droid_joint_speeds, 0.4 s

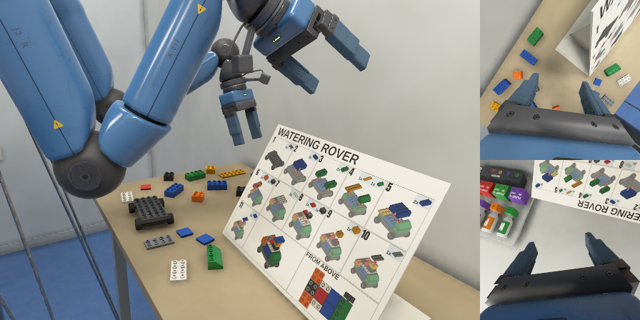R joints 4 11 140 0 -97 -32, 551 -249 411, 81 -6 -58, -25 86 -44, 94. L joints -6 14 108 16 -107 143, 539 108 214, 22 -28 -93, -76 -65 2, 80. Torso joints 742. Base. Camera 247 -734 449, 29 90 -32, 95 -30 3

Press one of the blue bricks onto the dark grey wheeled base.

[0.00, 0.00, 0.00, 0.00, 0.00, 0.00, 0.00, 0.27, -0.49, 0.31, -0.48, -0.16, -0.21, 0.15, 0.000, 0.000, 0.000, 0.000]
